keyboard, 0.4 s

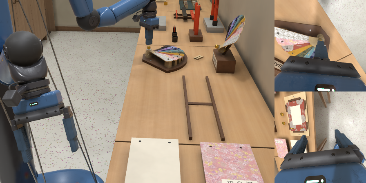R -187 442 583, 23 91 -35, -97 22 -7, 94. L 56 526 1548, 0 100 0, -56 0 83, 0. Base. Camera 1435, 0 46 89, 100 0 0

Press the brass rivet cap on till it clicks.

L> f8
